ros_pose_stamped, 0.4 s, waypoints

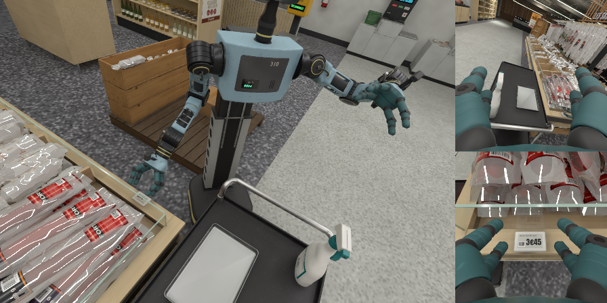R 323 -467 105, 57 -56 -60, -70 -71 0, 70, tips 19 -44 131, 19 42 131, -19 42 131, -19 -43 131. L 484 193 555, 61 -79 -7, -72 -59 36, 112, tips 19 66 131, 19 -66 131, -19 -66 131, -19 66 131. Camera 855 -382 815, -67 28 -69, 24 96 16
right_pose: {position: {x: 0.3227, y: -0.4674, z: 0.1052}, orientation: {x: 0.827, y: -0.340, z: 0.413, w: 0.172}}
right_gripper: {position: 0.0704}
right_thumb: {thumb_x: 0.0186, thumb_y: -0.0442, thumb_z: 0.1310}
right_index: {index_x: 0.0186, index_y: 0.0424, index_z: 0.1313}
right_middle: {middle_x: -0.0186, middle_y: 0.0424, middle_z: 0.1313}
right_ring: {ring_x: -0.0186, ring_y: -0.0427, ring_z: 0.1313}
left_pose: {position: {x: 0.4842, y: 0.1929, z: 0.5549}, orientation: {x: 0.705, y: -0.196, z: 0.547, w: 0.407}}
left_gripper: {position: 0.1117}
left_thumb: {thumb_x: 0.0186, thumb_y: 0.0661, thumb_z: 0.1310}
left_index: {index_x: 0.0186, index_y: -0.0662, index_z: 0.1310}
left_middle: {middle_x: -0.0186, middle_y: -0.0662, middle_z: 0.1310}
left_ring: {ring_x: -0.0186, ring_y: 0.0662, ring_z: 0.1310}

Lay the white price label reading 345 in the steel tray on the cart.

right_pose: {position: {x: 0.3316, y: -0.4744, z: 0.0596}, orientation: {x: 0.826, y: -0.343, z: 0.412, w: 0.173}}
right_gripper: {position: 0.0738}
right_thumb: {thumb_x: 0.0186, thumb_y: -0.0451, thumb_z: 0.1310}
right_index: {index_x: 0.0186, index_y: 0.0453, index_z: 0.1314}
right_middle: {middle_x: -0.0186, middle_y: 0.0453, middle_z: 0.1313}
right_ring: {ring_x: -0.0186, ring_y: -0.0453, ring_z: 0.1313}
left_pose: {position: {x: 0.4845, y: 0.1926, z: 0.5549}, orientation: {x: 0.705, y: -0.196, z: 0.547, w: 0.406}}
